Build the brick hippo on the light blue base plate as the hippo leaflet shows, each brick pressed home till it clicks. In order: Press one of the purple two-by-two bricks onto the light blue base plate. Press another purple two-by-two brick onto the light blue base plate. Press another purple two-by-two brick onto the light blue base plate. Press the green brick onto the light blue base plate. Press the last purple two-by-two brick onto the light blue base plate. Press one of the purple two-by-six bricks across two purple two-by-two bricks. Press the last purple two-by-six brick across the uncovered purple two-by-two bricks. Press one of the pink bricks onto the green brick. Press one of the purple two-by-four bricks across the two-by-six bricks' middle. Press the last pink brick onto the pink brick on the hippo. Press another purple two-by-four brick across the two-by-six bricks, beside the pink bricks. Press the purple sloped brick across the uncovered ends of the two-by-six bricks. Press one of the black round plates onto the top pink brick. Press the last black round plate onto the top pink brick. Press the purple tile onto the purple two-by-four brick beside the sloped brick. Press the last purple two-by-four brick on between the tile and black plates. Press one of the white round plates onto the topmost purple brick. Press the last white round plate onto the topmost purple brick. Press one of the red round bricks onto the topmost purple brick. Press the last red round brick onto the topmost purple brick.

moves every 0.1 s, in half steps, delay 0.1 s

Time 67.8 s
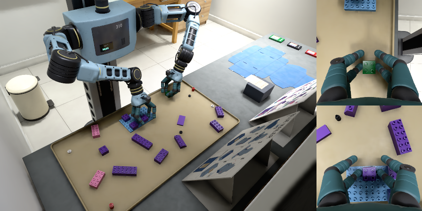C545 R494689419531587463425499434051t519466631i519534631m481528631r481473630e425603396 L521690470464587466431500573021t519519631i519481630m481478632r481522632e551614559

Lm500510497r500491497
Rm500502500r500498500 Lm500511497r500490497
hold
R498492499t500505500i500495500m500495500r500505500 Lm500512497r500489497
R498480499m500495500r500505500
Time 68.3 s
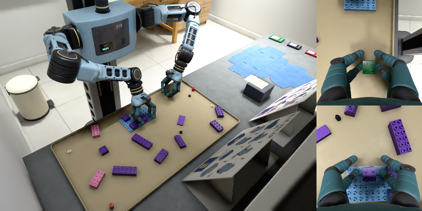C545 R494689419531587463425499434051t519466631i519534631m481533631r481467631e425603396 L521690470464587466431500573021t519518631i519481631m481478632r481521632e551614559

R501472503t500505500i500495500m500495500 Lm500513496r500488496
R506474511t500504500i500495500m500495500r500504500
R515480521499498497500t500506499i500490498m500490498r500509498 Lm500514496r500487496
R525488529499496497500t500502500i500497500m500497500r500502500 Lm500515495
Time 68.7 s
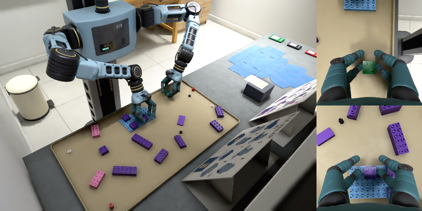C545 R494685419532587463425499434039t519472631i519528631m481528631r481472631e425601397 L521690470464587466431500573021t519518631i519481631m481478632r481521632e551614559

R525496529497496497500t500508498i500488497m500487497r500512497
R515504521t500499501i500502501m500503501r500498501 Lm500516495r500486495
R506510511
R503518503t500496501 Lm500517495r500485495
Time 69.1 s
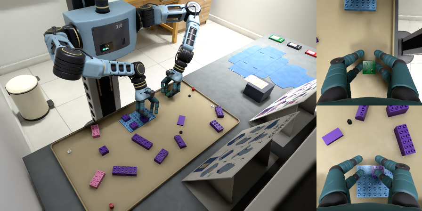C545 R498685423533586462426499433028t519477630i519521630m481521630r481478630e429602399 L521690470464587466431500573021t519518631i519481630m481479632r481521632e551614559

R502522501 Lm500517494
R502526501 Lm500518494r500484495
R501522498m500504501 Lr500484494
Lm500519493
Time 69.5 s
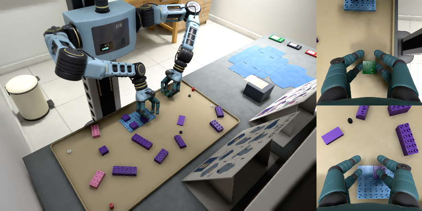C545 R499686424533586462426499433035t519474631i519525631m481525630r481474631e430603399 L520690470464587465431500573021t519518631i519481631m481479632r481521632e551614559

R499516497m500503502 Lr500483494
R496508499m500504503 Lm500520493
R494498498 Lr500482494
R493490497m500504504e489486496 Lm500520492
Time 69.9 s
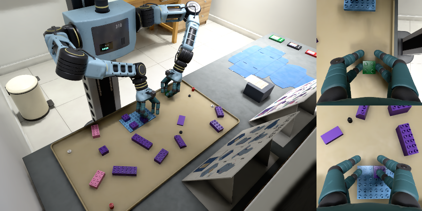C545 R499686424532587462426498433035t519474631i519525631m481525629r481474631e431603400 L520691470464587466431500573021t519518631i519481630m481479632r481521631e551614559

R494486498m500505503e489484496 Lm500521492r500481493
hold
Rm500501500 Lm500521492r500480493
R497496501m500499499 Lr500479493
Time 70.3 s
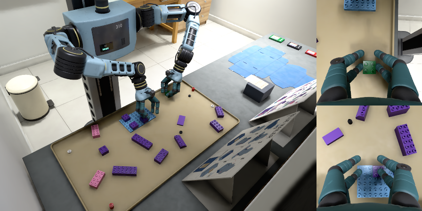C545 R498685423533587462426499433035t519474631i519525631m481528633r481474631e430601399 L520691470463587466431500573021t519518631i519481630m481479631r481521632e551614559

Rm500498499
R497498501m500498499 Lm500522491r500478492
R494496498500502500500t500495500i500505500m500504499r500495500
R484484485500512500500 Lm500523491
R469474469499528497500t500496500i500505500 L497496501r500477491
R448474445497548497500m500502500 L496474499r500476491
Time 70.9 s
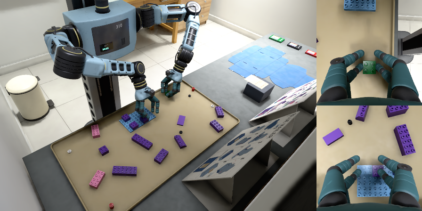C545 R498684423533586462425500434041t519471631i519528631m481529631r481472631e429601399 L520690470463587466431500573021t519518631i519481630m481479631r481521632e551614559

R430484427495566496500 L492452493m500524491
R417492416493578497500 L475446471
R411496409492584499500 L453458445m500525490r500475490
R409498408491584501500 L432476417500502500500
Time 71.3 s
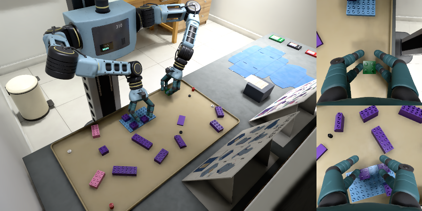C545 R488681413522585452409501459045t519469631i519531631m481531631r481470631e423600396 L520685469464587465431500573021t519518631i519481631m481479632r481521632e551613559

R409500408491586501500e465504486 L420488398r500474490
R409500408489586500500 L410496389500502500500
R408498410488586502500 L407498386m500526489r500473489e505486339
R410498411490586503500 L405498385e492486340
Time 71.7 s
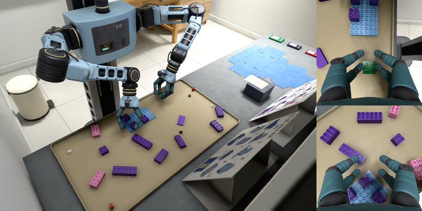C545 R474680398498583444400500505045t519469631i519531631m481531631r481470631e417600394 L508682454464587466432500573021t519518631i519481631m481479632r481521632e555610541

R410498413492586503500 L407498388498502499500r500472489e477490345
R412498412491586505500 L420498404m500527489
R415500415491582505500 L436500423r500472488
R427500428493572506500 L459498452497500501500m500528488r500471488
